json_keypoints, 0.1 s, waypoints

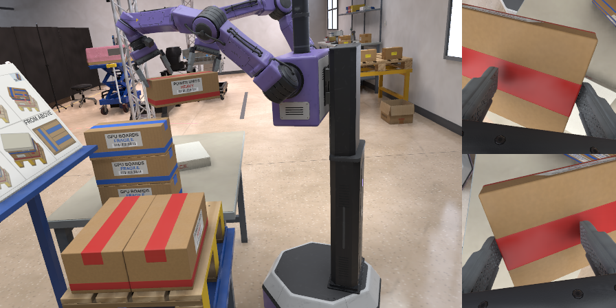R 435 104 426, 22 25 -94, 62 71 34, 94. L 553 239 428, -24 -25 -94, 61 71 -35, 94. Base. Camera -271 1395 565, 41 -86 -32, -91 -40 -9
{"right": {"points": [408.7, 73.5, 539.1, 399.9, 63.5, 407.0, 470.8, 144.1, 445.3]}, "left": {"points": [582.3, 269.2, 540.9, 588.2, 279.5, 408.5, 518.1, 198.8, 448.3]}, "base": [0.0, 0.0, 0.000]}

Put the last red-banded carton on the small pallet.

{"right": {"points": [403.3, 78.4, 545.6, 399.4, 74.5, 412.8, 469.5, 152.5, 457.4]}, "left": {"points": [572.1, 264.8, 544.6, 575.7, 269.6, 411.8, 505.2, 191.7, 456.1]}, "base": [-51.1, -4.0, 0.157]}
